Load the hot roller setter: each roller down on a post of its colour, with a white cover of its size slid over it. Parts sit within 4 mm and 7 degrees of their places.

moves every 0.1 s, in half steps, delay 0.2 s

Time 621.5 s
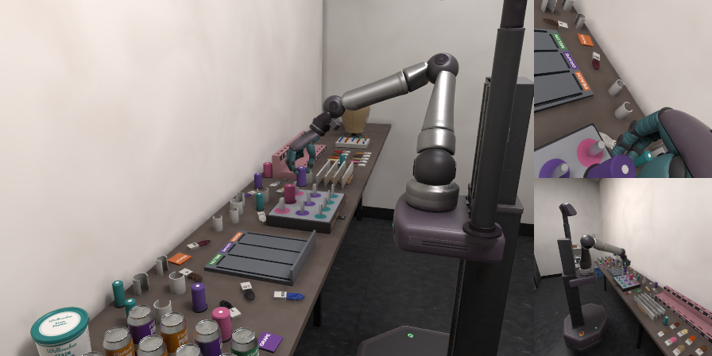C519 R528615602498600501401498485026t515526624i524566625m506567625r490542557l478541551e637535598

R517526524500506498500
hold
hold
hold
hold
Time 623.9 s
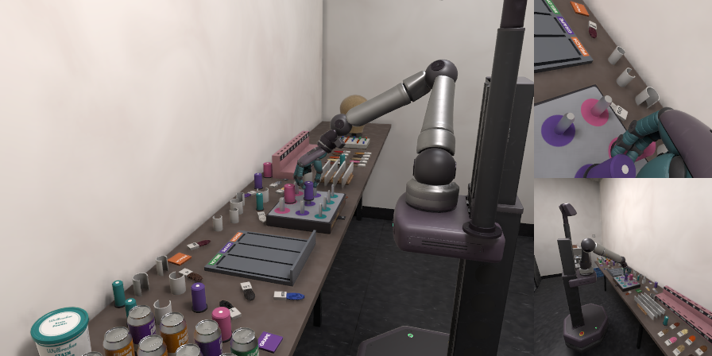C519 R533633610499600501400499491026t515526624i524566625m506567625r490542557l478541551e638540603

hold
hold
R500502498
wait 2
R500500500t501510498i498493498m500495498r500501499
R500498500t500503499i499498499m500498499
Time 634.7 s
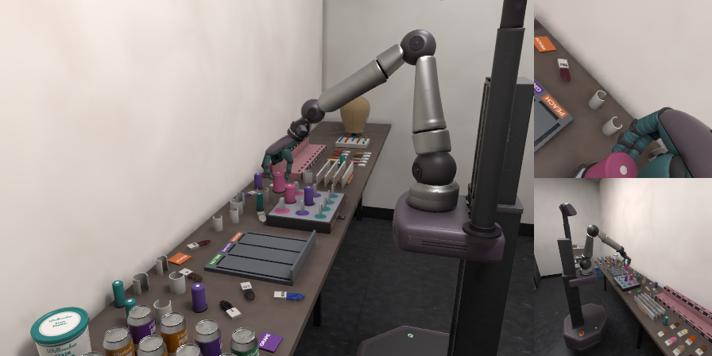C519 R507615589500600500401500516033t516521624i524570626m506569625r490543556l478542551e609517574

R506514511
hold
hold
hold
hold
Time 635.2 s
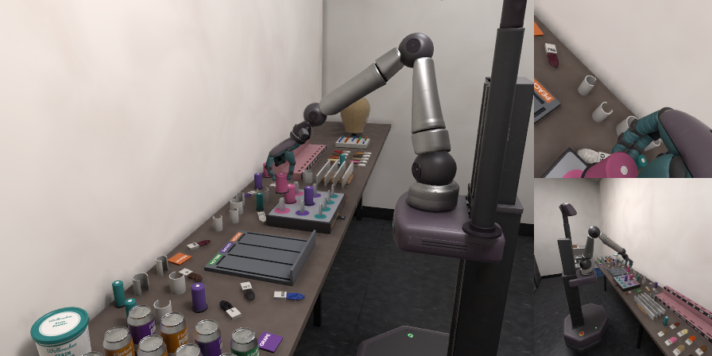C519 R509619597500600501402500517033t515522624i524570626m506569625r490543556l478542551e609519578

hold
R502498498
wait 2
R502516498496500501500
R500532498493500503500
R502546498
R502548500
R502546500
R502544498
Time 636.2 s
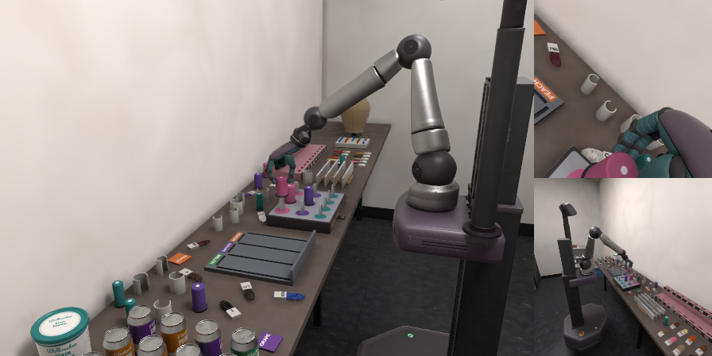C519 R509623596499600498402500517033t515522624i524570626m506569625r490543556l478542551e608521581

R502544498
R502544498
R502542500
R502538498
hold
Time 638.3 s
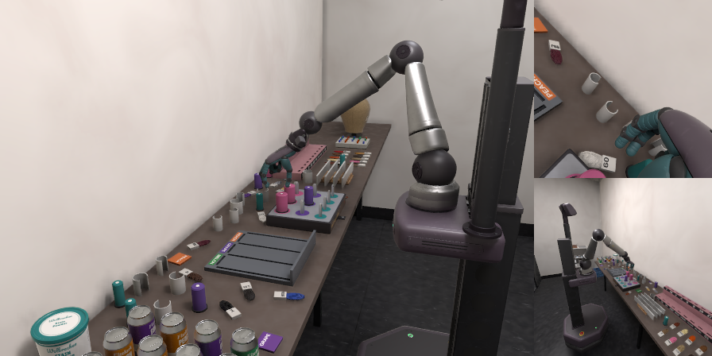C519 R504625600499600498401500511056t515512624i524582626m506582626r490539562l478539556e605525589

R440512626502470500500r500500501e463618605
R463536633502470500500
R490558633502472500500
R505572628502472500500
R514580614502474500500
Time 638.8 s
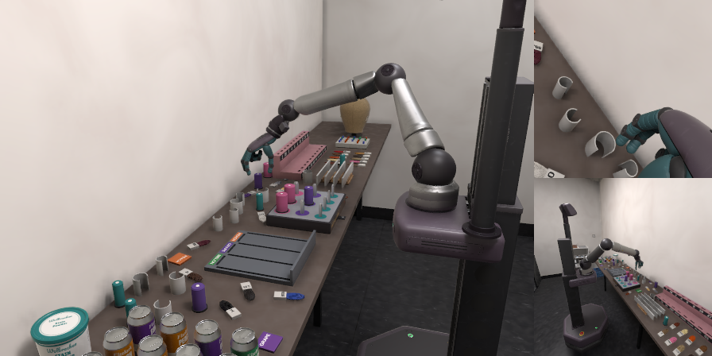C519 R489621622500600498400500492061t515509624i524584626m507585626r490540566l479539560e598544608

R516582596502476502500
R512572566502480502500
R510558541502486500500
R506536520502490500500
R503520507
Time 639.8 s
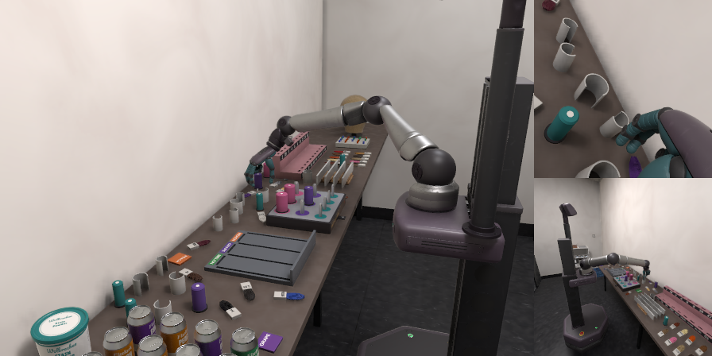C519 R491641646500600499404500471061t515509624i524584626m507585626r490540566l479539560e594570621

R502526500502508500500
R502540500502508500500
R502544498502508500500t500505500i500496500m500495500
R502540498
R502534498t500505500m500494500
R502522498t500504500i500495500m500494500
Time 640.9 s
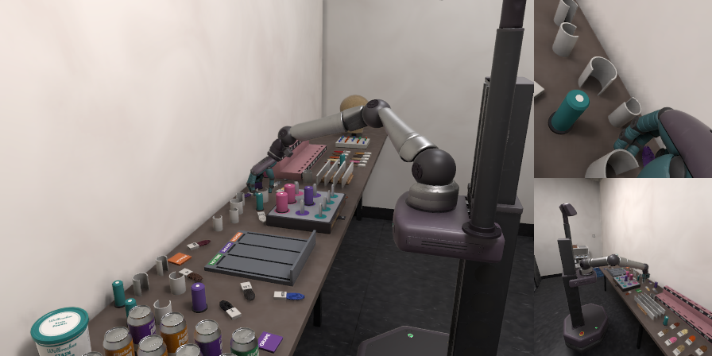C519 R491650646500600500403500476045t515516624i524576626m507575626r490540566l479539560e594573622

Rt500509499i499496499m500495498l500500499
Rt501519497i499494499m499491498r500500497l501500498
Rt502526495i498491498m499489497l501500497
Rt502524495r500500497
R500494498t501517497i499493498m500491498r500500497l501501497
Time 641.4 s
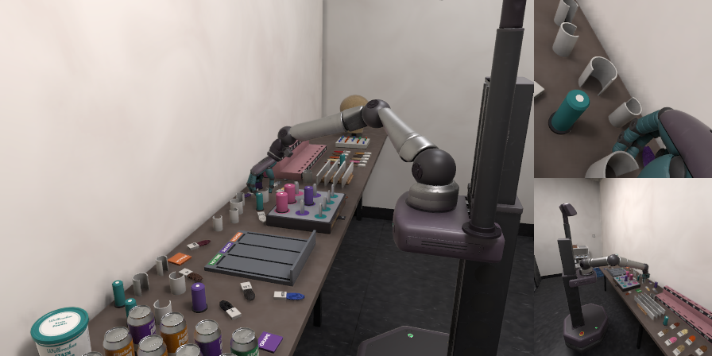C519 R491651646500600500403500475041t515516624i524571625m506572625r490540565l479539559e594573622

R500480498500504500500t501516497r500500497
R502464498500508500500r500500497l500500498
R502454498500520500500i499492499r500500497l500500498e512462490
R502452498500530500500
R503450497500540500500r500501498l500501498
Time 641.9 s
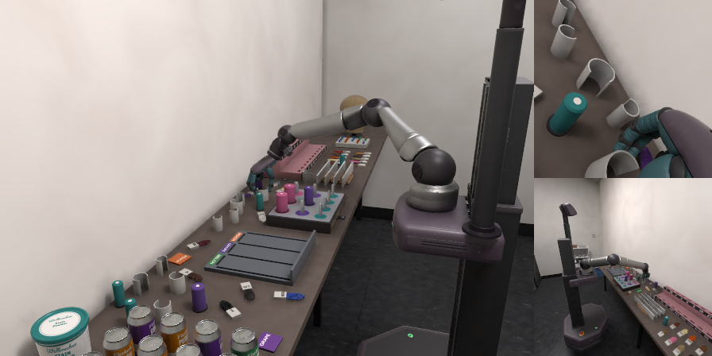C519 R491649646500600500403500477041t515517624i524572625m506573625r490540560l479540555e594572621

R505450495500546500500
R508450491500550500500
R508450490500552500500r500501499l500501499
R509450486502552500500
R511452486502552500500
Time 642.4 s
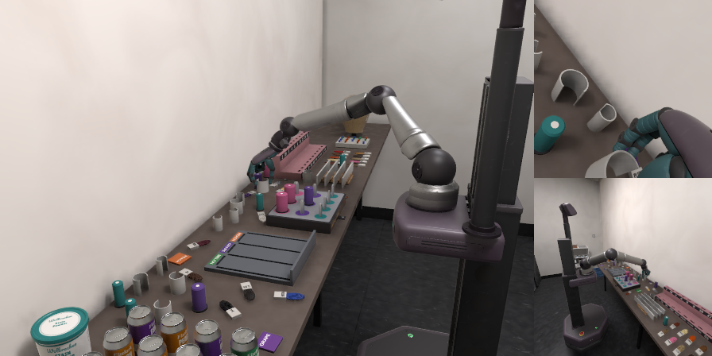C519 R492639646500600500400500502041t515517624i524572626m506573625r490541558l479540552e596559617

R516454483502552500500r499501499l500501499
R518454481500552500500
R519456478500552500500
R522458476500552500500
R524462472500552500500
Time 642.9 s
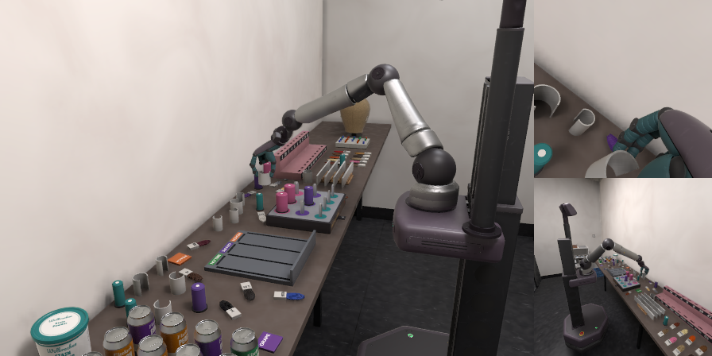C519 R494631643500600500407500536041t515517624i524572626m506573625r490542556l478542551e593541603

R527464471502552500500
R527468469502552500500
R528470467502552500500t500518497m500490497r500501499
R529472467500552500500t500520496i499491498m500489496
R530476466500552500500t500518497i499492498m500490497e480472420
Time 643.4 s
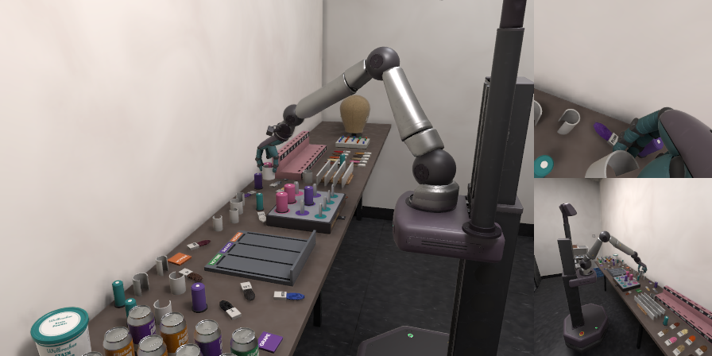C519 R498624638500600500424500565041t515517624i524572626m506573625r490542556l478542551e586527583

R530478466500552500500t500516497m500491497e485478427
R532482464500552498500
R532482464500552498500t501518497m500490497
R532482464500552500500t501517497i499494499m500491497
R532484464500552500500
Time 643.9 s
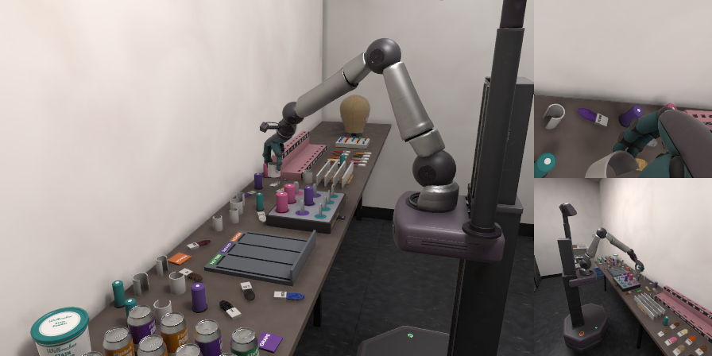C519 R503620631500600500451500587041t514516624i524571625m506572625r490543556l478542551e582521567

R532486464500552500500
R532488464500552500500
R532492464500552500500t501518497i499493498
R533496462500550500500
R532500464500550498500t502519497i499492499m499490497
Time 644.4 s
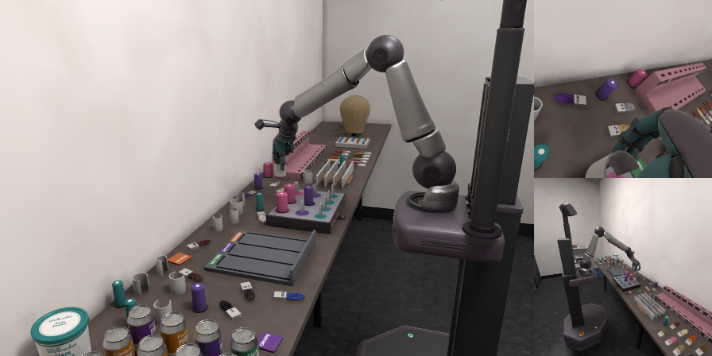C519 R509617624500600499484501599041t514516624i524571625m507572625r490543556l478542551e581519557

R529508467500548498500t502517497i499493499m499491497
R524516474500544498500t501518497
R516518483500534500500t501517497
R510518490500524500500
R505510495500514500500
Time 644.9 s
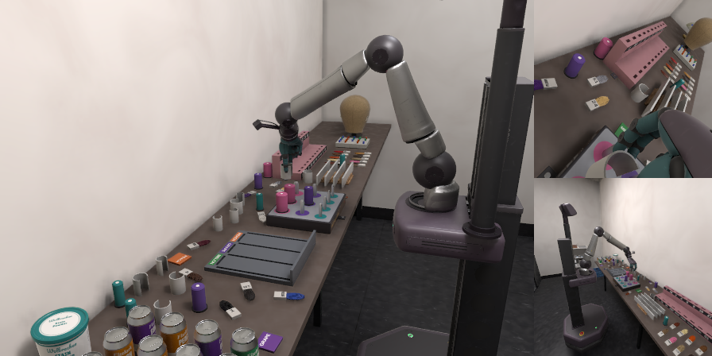C519 R515618618500600500517500599041t515516624i524571626m506572625r490543556l478542551e579520553

hold
hold
R502500500
hold
hold
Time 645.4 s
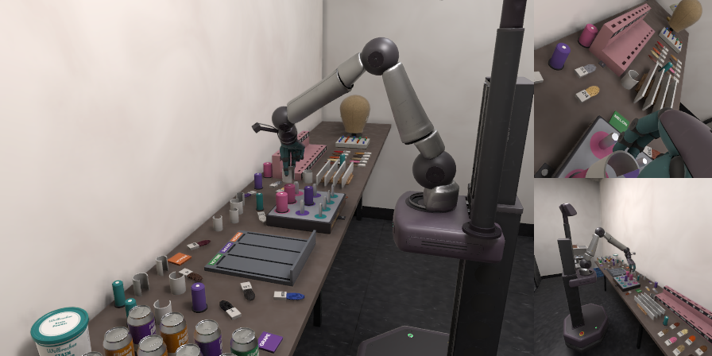C519 R516620616500600500528500596041t515516624i524571626m506572625r490543556l478542551e576521552

hold
R503514503500500502500
R505530503
R505542503499500504500t500517497
R505546503
R503544503500498502500
R502546500
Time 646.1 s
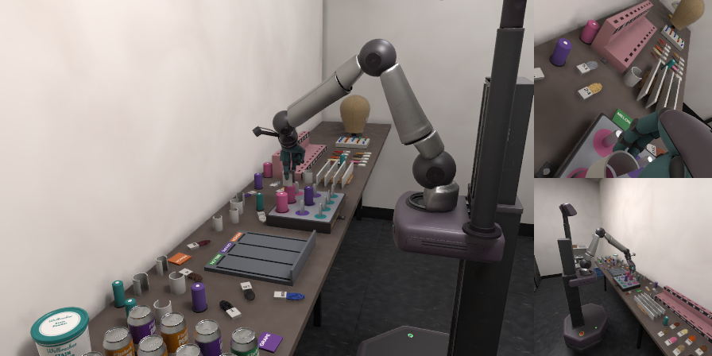C519 R516625617499600499528501596041t515516624i524571626m506572625r490543556l478542551e575522553

R502546500
R502548498t500519496m500490497
R502548500t500521496i499491498m500489497
R502546500t501524495i499490498m500488496
R502544500
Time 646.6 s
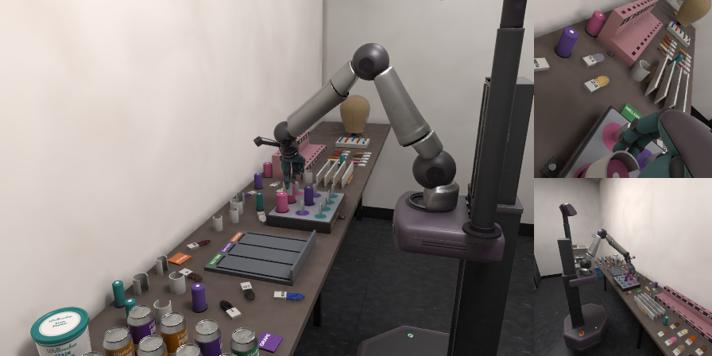C519 R516633617499600499527501596040t515516624i524571625m506572625r490543556l478542551e571524554

R502540500
R502528500t501523495
R502516500
hold
hold
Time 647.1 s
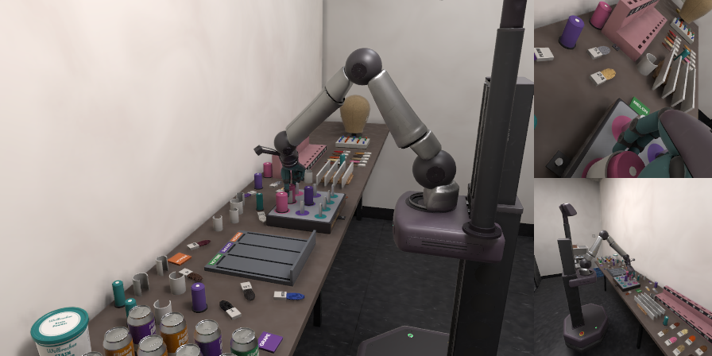C519 R516640617498600499527501596040t514517624i524571625m506572624r490543556l478542551e566527555

R502504498t501517497i499493499m500491498
R502498498t500506500i500498500m500497500e503500507
Rt500499500i500501500m500501500
R502494500t500497500i500503500m500503500
R502478500t500495500i500505500m500505500
R502458500t501493500i500512500m500509500r500499504l500498504
R493432503500494500500t501497500i500509499m500507500l500499503
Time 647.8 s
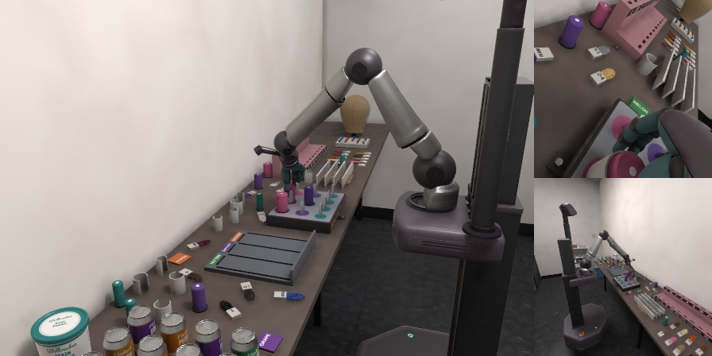C519 R516640617499600499527501596044t514514624i524572626m506574625r490543556l478542551e566527555

R478420506500486500500t501507500i500497499m500496500r500498510l501497508
R448438515500474500500t500508500i500495500m500496500
R419468524500464498500t500507500i500495500m500496500l501499505
R397502531500458498500t500501500i499500500m501500500
R391524532502454498500t500505500i499497500m500497500r500500499l500501500
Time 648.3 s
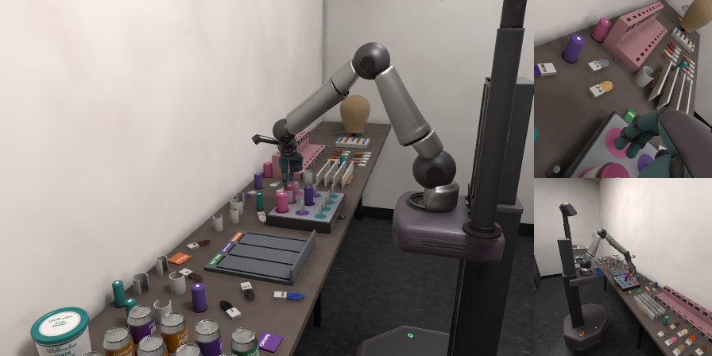C519 R513629618499600499521501598047t515515624i524577625m506577625r490540565l479539558e572524554

R400538530502456500500t500503500i500498500r501500500
R415544525502462500500t500506499i500497500r500500499
R441544518502470502500t500499500i501500500m500501500r500500501
R465538511500478502500t500499500m500500501
R485526505500486502500
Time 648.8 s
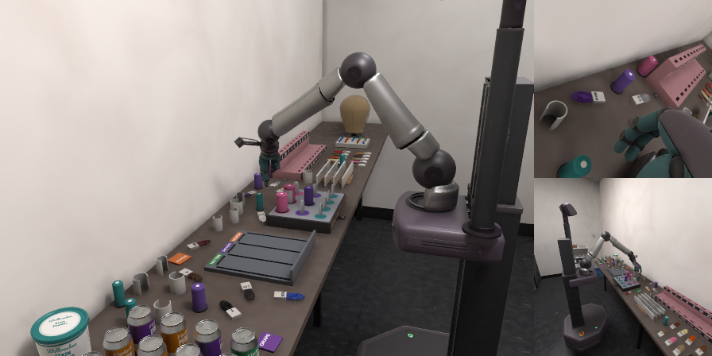C519 R494633623501600499493501600039t515520624i524574625m506574625r490540566l478540559e563531560

Rm500499500
Ri499500500
hold
hold
R500512500e494508507
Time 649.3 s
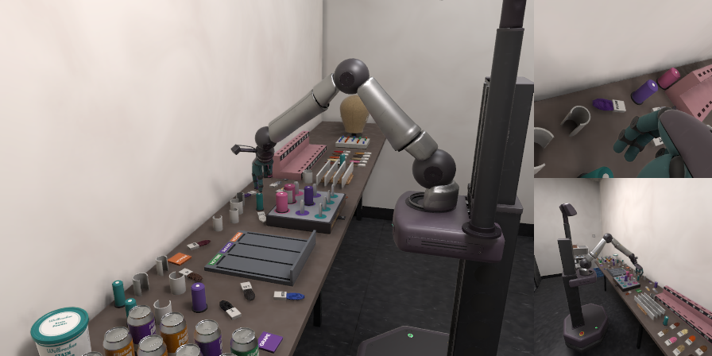C519 R489638624500600499483501599040t515520624i524575625m506574625r490540566l478540559e560534563

R500526500502498500500e488514508
R500538500
R502542500t500504500i500496500m500495500
R502538500
R502532500t500504500i500496500m500495500
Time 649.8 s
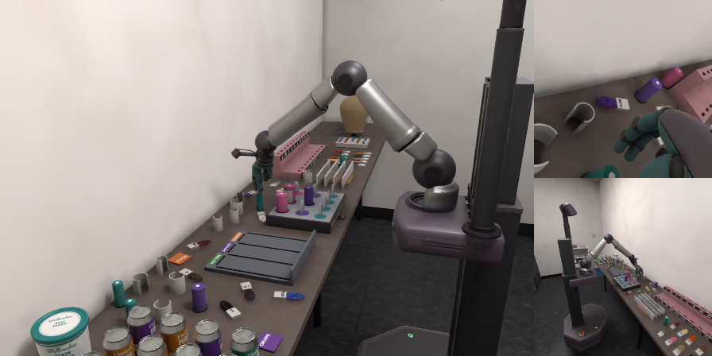C519 R489642624500600500482500598040t515520624i523574625m506574625r490540566l478540559e559536564

Rt500504500i500496500m500495500
Ri500496500m500495500
R502502500t500504500i500496500m500495500
Rt500504500i500496500m500495500
Rt500504500i500496500m500495500
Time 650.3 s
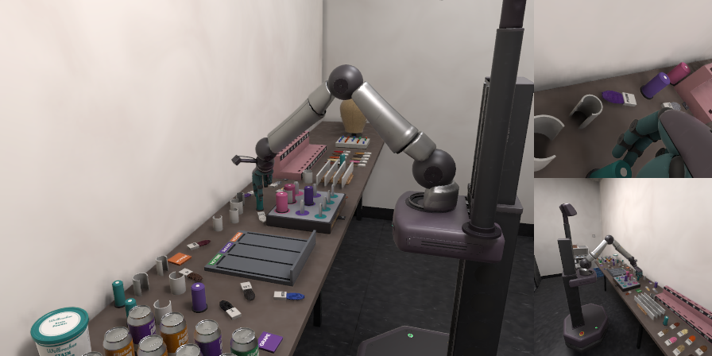C519 R489647624500600500482500598026t515526624i523568625m506565625r490540566l478540559e556539564

Rt500499500i500496500m501500500
Ri500496500
Ri500495500
Rt500501500i500499500m500499500
Rt500508499i500499499m499497499r500500499
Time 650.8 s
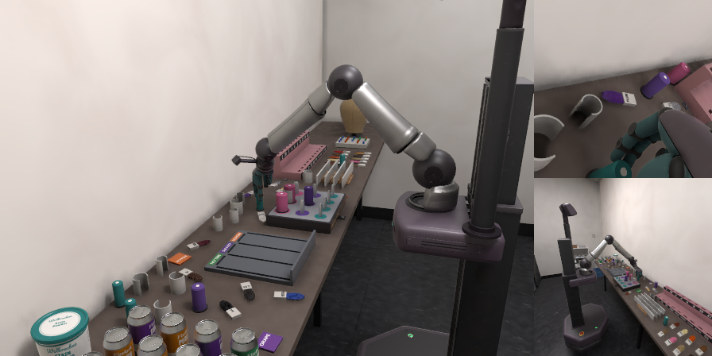C519 R489647624500600500482500598022t515526624i523562625m507563625r490540566l478540559e556539564

R502496500t501510498m499496499r500500497l500500498
R502476500500504500500t501508498i500498499
R504450501500506500500t501507498i499496499m500496498r500500497l501500497
R513414499500516500500t501508498i499495499m500495498r500500497
R528390494500524500500r500500497l501501498
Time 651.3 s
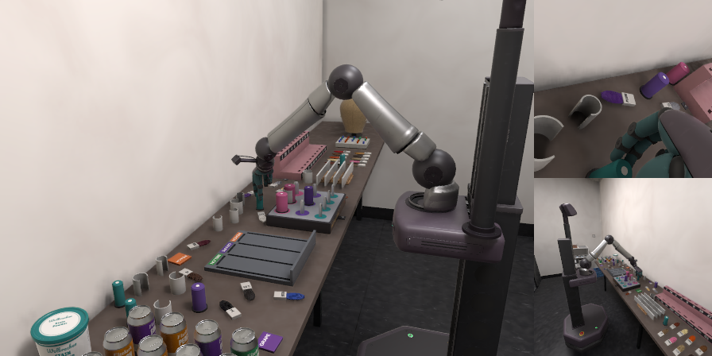C519 R489646625500600500483500599019t515528624i524562625m506563626r490540564l478540557e556538564

R552376489500534500500r500500497l500501498
R573374485498538500500t500510498i499495498m500495498r500500497l500500498
R594382481498540500500t501511497i499494498m500494498l500500498
R609394478498540500500t501513497r500501497l500501498
R624412475500540500500i499494498l500501498
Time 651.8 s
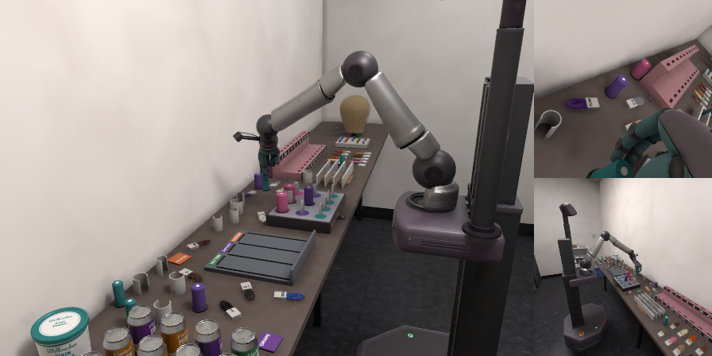C519 R497625623500600500501500600019t515528624i523561625m506562625r490540559l479540554e565529559

R635428474500540500500m500494497l500501498e593446467
R645450472500542498500r500501499
R649472471498542498500
R652496469498542498500
R650518469498540500500t501513496r499501499
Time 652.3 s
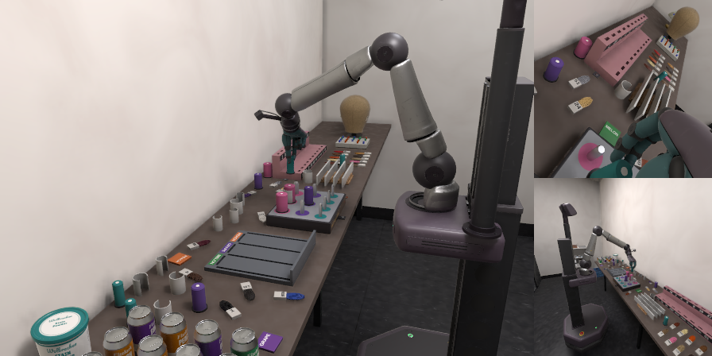C519 R521609618499600500528500596018t515528624i523561625m506562625r490541557l478542551e582518552

R639536473500538500500
R620548477500534500500
R587552484500528498500
R555548489498522498500t501508498i499496499m500496499r500501500
R530534494t501509498
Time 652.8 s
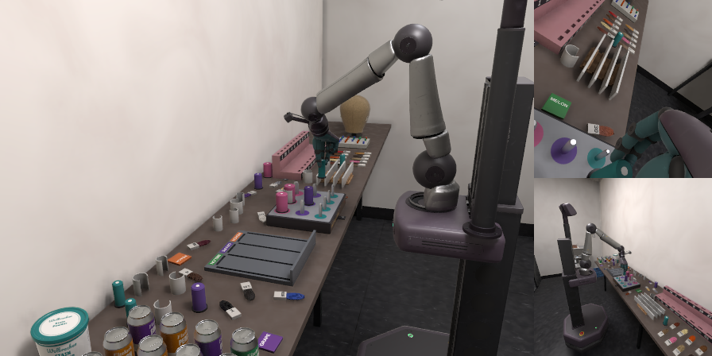C519 R547614613499600500551500586018t515529624i523561625m506562625r490542556l478542551e596513547

hold
R506506499500502500500t501509498
hold
R502500500
hold
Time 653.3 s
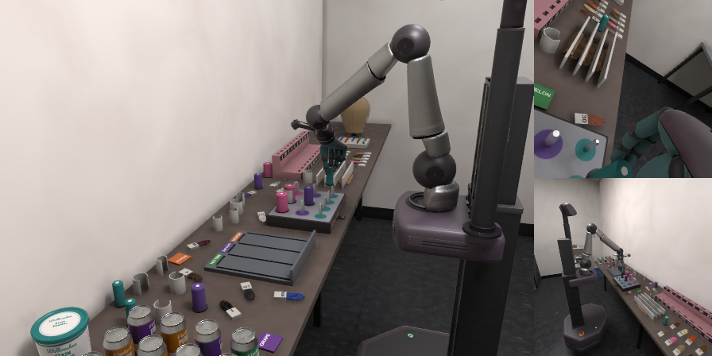C519 R552620612500600500558500582019t515528624i523562625m506562625r490543556l478542551e595513548

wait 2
R500516498
R500530498502500498500
R500542498
R500546498
R502546500
R502546500
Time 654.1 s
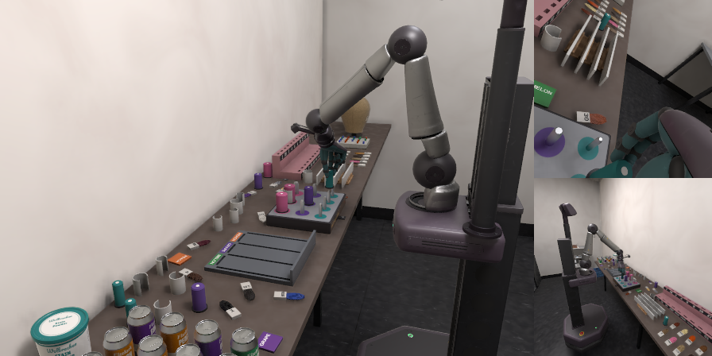C519 R552623612501600500558499582019t515528624i523562625m506562625r490543556l478542551e592514548

R502544500
R502544500
R502540500
R502536498
R502524498
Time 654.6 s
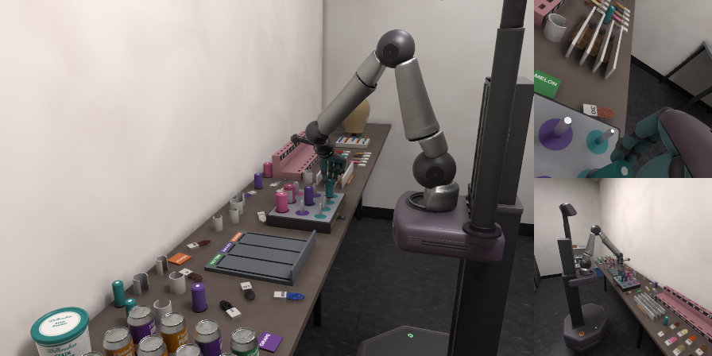C519 R552632612501600501558499582019t515528624i523562625m506562625r490543556l478542551e585516550

R502514498
hold
R502502500
Rt502511497i499494498m500494497
Rt502512497
